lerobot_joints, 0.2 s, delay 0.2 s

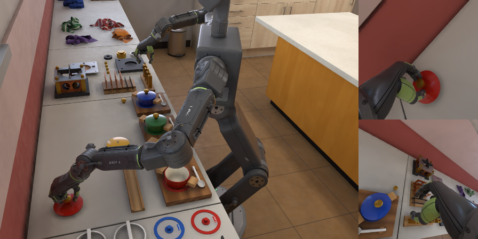R joints 35 91 -38 135 61 -62 51, 385 -332 229, -1 0 -100, 100 0 -1, 42, tips 15 18 124, 23 75 125, 6 76 125, -10 40 66, -22 39 60. L joints 37 68 -54 79 62 -37 23, 510 489 43, -1 0 -100, -99 -12 2, 32, tips 16 -24 124, 24 -70 125, 5 -70 125, -10 -41 59, -22 -40 54. Torso joints 457. Base. Camera 70 1233 936, 6 -83 -56, -99 -10 4
{"right_j1.pos": 35.2, "right_j2.pos": 91.2, "right_j3.pos": -38.0, "right_j4.pos": 134.5, "right_j5.pos": 61.3, "right_j6.pos": -62.1, "right_j7.pos": 51.3, "right_grip.pos": 44, "right_thumb_x.pos": 14.8, "right_thumb_y.pos": 18.4, "right_thumb_z.pos": 124.2, "right_index_x.pos": 23.5, "right_index_y.pos": 75.2, "right_index_z.pos": 125.1, "right_middle_x.pos": 6.0, "right_middle_y.pos": 75.6, "right_middle_z.pos": 125.4, "right_ring_x.pos": -10.1, "right_ring_y.pos": 40.3, "right_ring_z.pos": 65.7, "right_little_x.pos": -21.6, "right_little_y.pos": 38.7, "right_little_z.pos": 59.6, "left_j1.pos": 36.8, "left_j2.pos": 68.3, "left_j3.pos": -54.5, "left_j4.pos": 79.1, "left_j5.pos": 61.5, "left_j6.pos": -37.4, "left_j7.pos": 22.7, "left_grip.pos": 33, "left_thumb_x.pos": 15.6, "left_thumb_y.pos": -23.7, "left_thumb_z.pos": 123.8, "left_index_x.pos": 24.0, "left_index_y.pos": -70.5, "left_index_z.pos": 124.9, "left_middle_x.pos": 5.4, "left_middle_y.pos": -70.2, "left_middle_z.pos": 124.6, "left_ring_x.pos": -10.0, "left_ring_y.pos": -41.2, "left_ring_z.pos": 59.1, "left_little_x.pos": -21.8, "left_little_y.pos": -40.3, "left_little_z.pos": 53.5, "t1.pos": 457.1, "forward.pos": 0.0, "left.pos": 0.0, "turn_left.pos": 0.0}

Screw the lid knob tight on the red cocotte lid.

{"right_j1.pos": 35.2, "right_j2.pos": 91.1, "right_j3.pos": -38.1, "right_j4.pos": 134.5, "right_j5.pos": 61.2, "right_j6.pos": -62.1, "right_j7.pos": 51.3, "right_grip.pos": 44, "right_thumb_x.pos": 14.9, "right_thumb_y.pos": 18.3, "right_thumb_z.pos": 124.2, "right_index_x.pos": 23.6, "right_index_y.pos": 76.1, "right_index_z.pos": 125.1, "right_middle_x.pos": 5.9, "right_middle_y.pos": 76.3, "right_middle_z.pos": 125.4, "right_ring_x.pos": -10.2, "right_ring_y.pos": 40.2, "right_ring_z.pos": 65.8, "right_little_x.pos": -21.3, "right_little_y.pos": 38.7, "right_little_z.pos": 59.6, "left_j1.pos": 32.0, "left_j2.pos": 58.6, "left_j3.pos": -42.9, "left_j4.pos": 83.8, "left_j5.pos": 29.0, "left_j6.pos": -66.8, "left_j7.pos": 72.2, "left_grip.pos": 35, "left_thumb_x.pos": 15.7, "left_thumb_y.pos": -23.0, "left_thumb_z.pos": 123.9, "left_index_x.pos": 23.8, "left_index_y.pos": -71.0, "left_index_z.pos": 124.8, "left_middle_x.pos": 6.2, "left_middle_y.pos": -70.9, "left_middle_z.pos": 125.7, "left_ring_x.pos": -10.0, "left_ring_y.pos": -40.6, "left_ring_z.pos": 64.9, "left_little_x.pos": -21.8, "left_little_y.pos": -40.2, "left_little_z.pos": 57.8, "t1.pos": 457.4, "forward.pos": -0.1, "left.pos": -0.2, "turn_left.pos": 0.0}
